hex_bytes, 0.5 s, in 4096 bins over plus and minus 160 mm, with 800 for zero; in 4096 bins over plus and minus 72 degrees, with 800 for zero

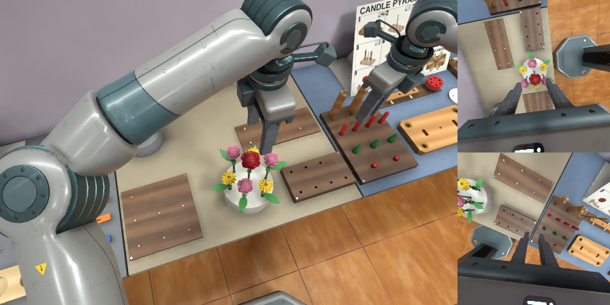R 329 546 407, 0 100 1, 82 0 58, 26. L 52 473 304, 0 100 0, 29 0 -96, 65. Base. Camera 793, -2 88 48, 100 2 0

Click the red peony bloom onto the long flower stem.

800800800800800800CC177C7F6BE58008008007D1800800800
